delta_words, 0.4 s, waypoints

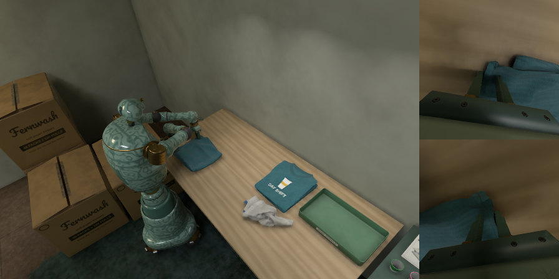R -478 1413 1482, 7 99 -12, -52 14 84, 27. L -301 1412 1599, 9 98 -16, 51 -18 -84, 28. Base. Camera 1428, -10 67 74, 99 14 0

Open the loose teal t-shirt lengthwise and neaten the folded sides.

R right 2 down 1 near 3 tipnear 1 tipright 1 close 5 L right 3 down 2 near 4 tipnear 1 tipright 1 close 5 B500500500
